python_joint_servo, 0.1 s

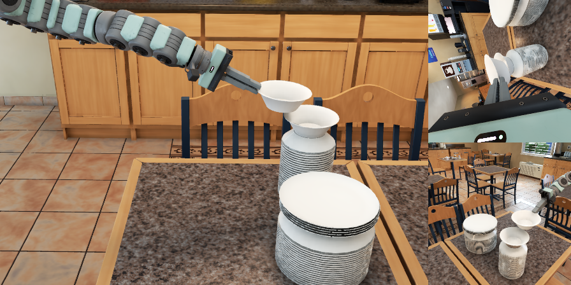R joints 28 0 -29 22 -17 -12 42, 780 23 1075, 90 -1 -44, -44 0 -90, 4. Torso joints 593. Base. Camera 677 -1238 1581, 0 88 -47, 100 1 1
arm.servo_j([0.489, 0.005, -0.512, 0.388, -0.297, -0.213, 0.726])
arm.gripper.move(0.004)
torso.move(0.593)
base.move(0.000, 0.000, 0.000)

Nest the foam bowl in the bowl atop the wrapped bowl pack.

arm.servo_j([0.626, 0.057, -0.499, 0.301, -0.384, -0.176, 0.897])
arm.gripper.move(0.000)
